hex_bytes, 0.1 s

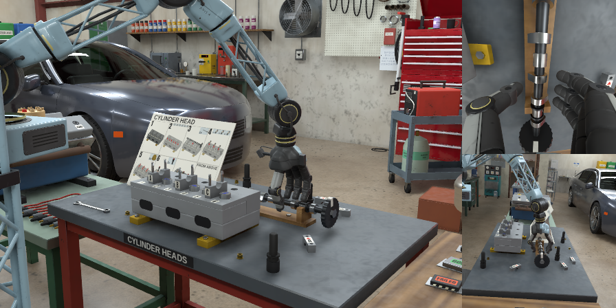R 175 457 1455, 8 99 10, 63 -13 77, 62, tips 0 -44 176, 30 41 178, 0 41 178, -30 41 178. Camera 524, 0 21 98, 100 0 0

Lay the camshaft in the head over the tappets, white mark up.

80280081B80080080097F800800800800800800800800800800800800
